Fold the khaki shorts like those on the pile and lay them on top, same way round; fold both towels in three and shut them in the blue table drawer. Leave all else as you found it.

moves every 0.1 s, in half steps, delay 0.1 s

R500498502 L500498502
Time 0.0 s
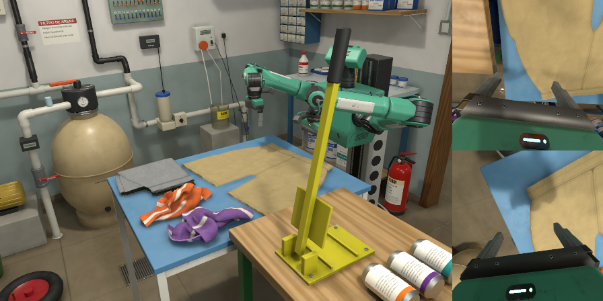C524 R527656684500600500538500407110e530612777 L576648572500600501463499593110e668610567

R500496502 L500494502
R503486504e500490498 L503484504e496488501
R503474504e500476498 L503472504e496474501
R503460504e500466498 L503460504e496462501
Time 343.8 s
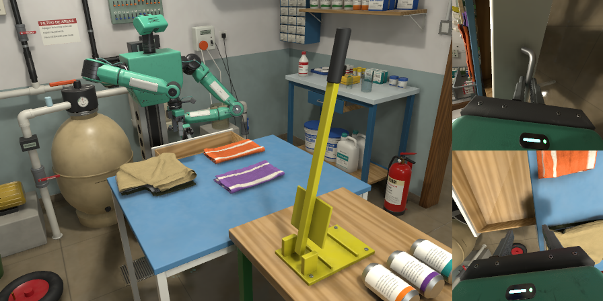C524 R431659669500600500550500413062e341576669 L435714755540556428472583549012e503678816

L480500531e488514529
L480500531e488512529
L480500531e486512529
L482500530e487510527
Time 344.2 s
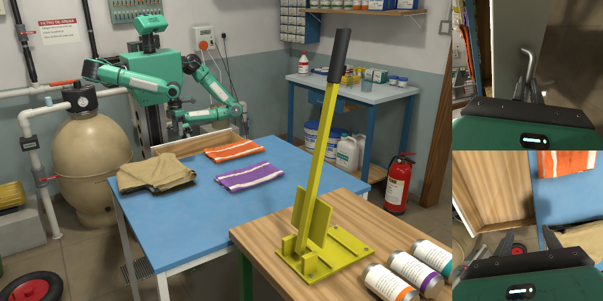C524 R431659669500600500550500413062e341576669 L433714759540556427472583549012e501680821

L484500524e491508518
hold
hold
hold
L486500519e493504514
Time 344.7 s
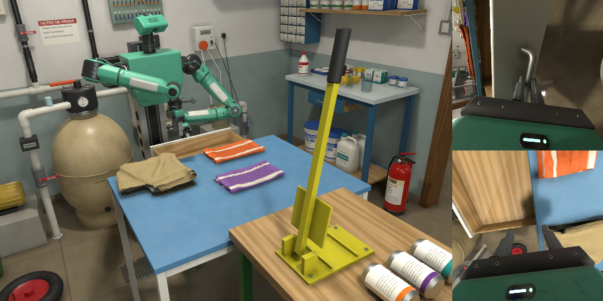C524 R431659669500600500550500413062e341576669 L432714761540556428472583549012e499682824

L483500526e489508525
L480500531e486510529
L480500531e486510529
L480500531e486510529
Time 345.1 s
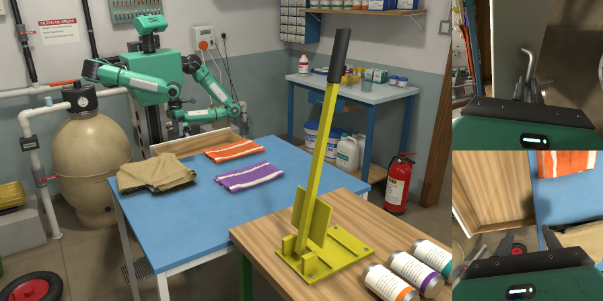C524 R431659669500600500550500413062e341576669 L430714764540556427472583549012e497683830

L482500530e485508528
L484500524e491506518
Le496502509
hold
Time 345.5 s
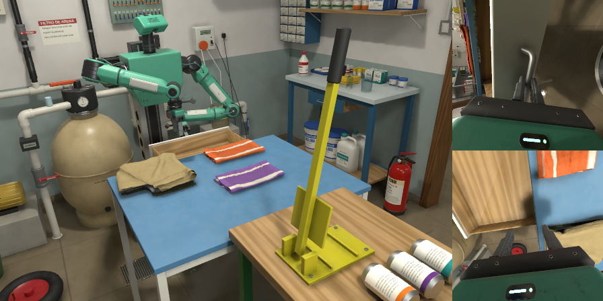C524 R431659669500600500550500413062e341576669 L429714766540556428472583549012e496684833

hold
L492500510504502499504e496502509
L493500507504502499510e495502515
L495500505504502499509e493502518
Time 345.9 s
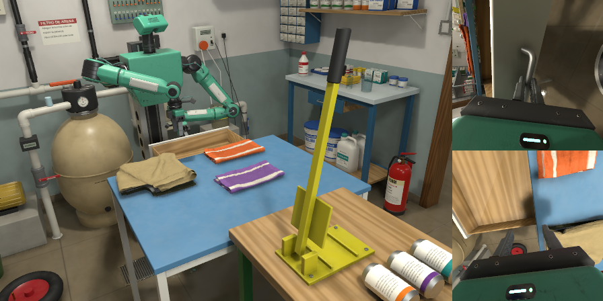C524 R431659669500600500550500413062e341576669 L429714766540556428472583549012e495684834

L500500498500502500512e497500515
L502502498500500500500e500500508
Le500500502
hold
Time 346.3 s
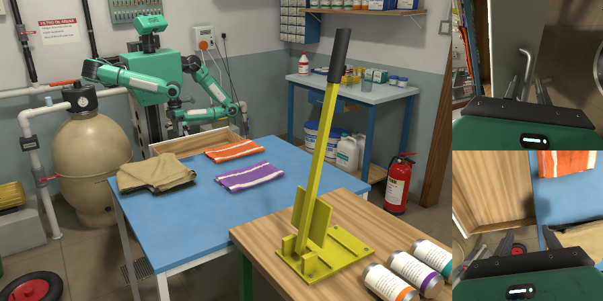C524 R431659669500600500550500413062e341576669 L429714767540557428472582550034e494685838

L496496503
L489484517e488504523
L482474530e479506545
L482476532e479506545
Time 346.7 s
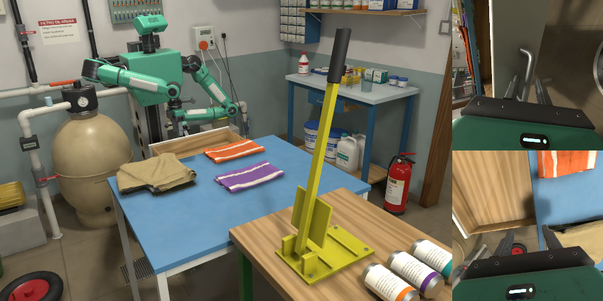C524 R431659669500600500550500413062e341576669 L427712769539557428472582550034e492686842

L488482523e484504532
L494490511e493502516
hold
hold
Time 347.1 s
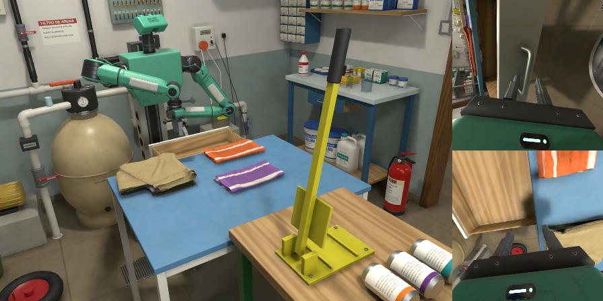C524 R431659669500600500550500413062e341576669 L425709773539557428472582550034e489686847

hold
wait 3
L496500501
hold
hold
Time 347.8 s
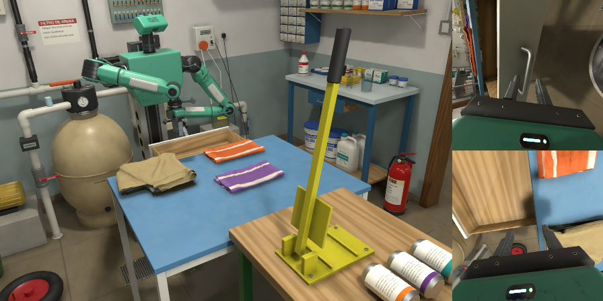C524 R431659669500600500550500413062e341576669 L425709773539557428472582550034e489686847

hold
R498494502 L498494500
R498482502e500490498 L498482500e502482500
R498464502e502472498 L500464502e502462500
R498450500e502458500 L500452502e502454500
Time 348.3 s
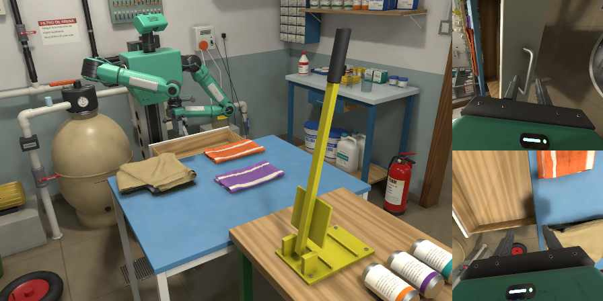C524 R431656669500600500550500413062e341575669 L425706772539557428472582550034e489685846

R498444502e500454500 L498446502e500458498
R498448502e500456500 L498448500e500458498
R498454502e502458500 L498454500e500456500
R498462500e504462499 L498462500e502454500
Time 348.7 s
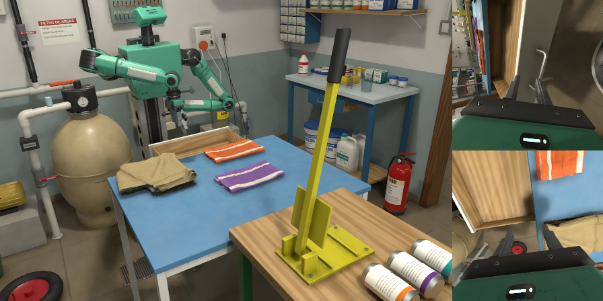C524 R431645670500600500550500413062e341566669 L425696772539557428472582550034e489676846

R498476500e506472499 L498478502e504462499
L500492502e504482499
hold
hold
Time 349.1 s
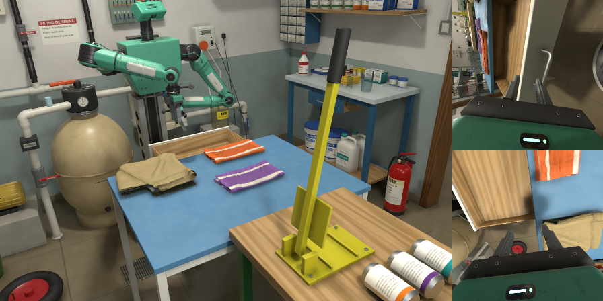C524 R431642669500600500550500413062e341559669 L425692773540557428472582550034e489668847

hold
hold
L508488488e499498506
R500498502 L519478472502502500505e502496510
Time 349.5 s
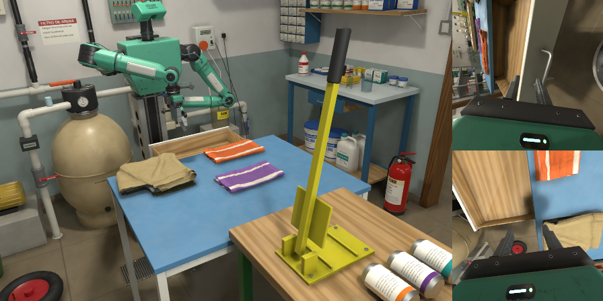C524 R431642669500600500550500413062e341559669 L426691771540557428472582550034e489669847

L530474455507502503500e513494493
R502500500500500500503 L539476443511500506505e522492469
R507504494500502500500 L548480435514498507500e532488455
R511508492 L552486434516498509503
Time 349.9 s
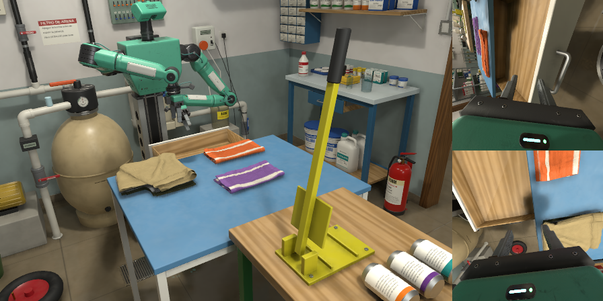C524 R432642669500600500549500413065e342560669 L434686760537564432470577556044e493667842

R513508493500502500500 L552488434518500509500
R515506493 L550486437516500509503
R514506491 L551484439516500509500
R517510492 L553482440516500509504
